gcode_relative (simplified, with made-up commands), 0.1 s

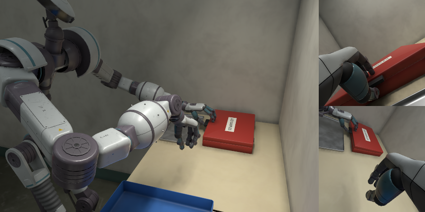R 622 108 181, 1 0 -100, 57 82 0, 20, tips 21 38 153, 30 78 155, 6 78 155. L 643 623 60, 65 0 -76, -76 0 -65, 41, tips 22 -29 153, 30 -89 154, 5 -91 154. Base. Camera 862 -934 802, -30 87 -38, 94 33 0

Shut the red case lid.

T1 G91 G1 X0.0 Y0.0 Z0.0 A0.0 B0.0 C0.0 S19.8
T2 G91 G1 X-0.2 Y-0.9 Z2.7 A0.0 B-0.3 C0.0 S47.0
